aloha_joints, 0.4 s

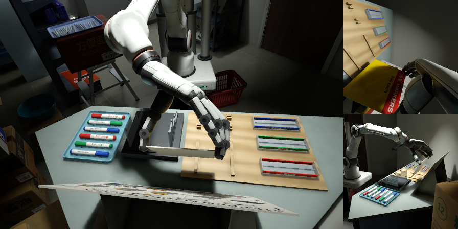R joints 14 25 73 37 62 -146, 828 -44 203, 69 -12 -71, 21 98 3, 136, tips 21 -19 172, 30 158 172, 6 154 173, -17 153 171, -40 150 144. Torso joints 340. Base. Camera 1128 -48 593, -73 -2 -69, 4 100 -7
[0.249, 0.431, 1.266, 0.637, 1.086, -2.547, 1.00, 0.021, -0.019, 0.172, 0.030, 0.158, 0.172, 0.006, 0.154, 0.173, -0.017, 0.153, 0.171, -0.040, 0.150, 0.144, 0.340, 0.000, 0.000, 0.000]

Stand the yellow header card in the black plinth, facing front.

[0.408, 0.418, 1.353, 0.721, 1.165, -2.798, 1.00, 0.021, -0.015, 0.173, 0.030, 0.149, 0.175, 0.006, 0.155, 0.173, -0.017, 0.153, 0.171, -0.040, 0.150, 0.144, 0.340, 0.000, 0.000, 0.000]
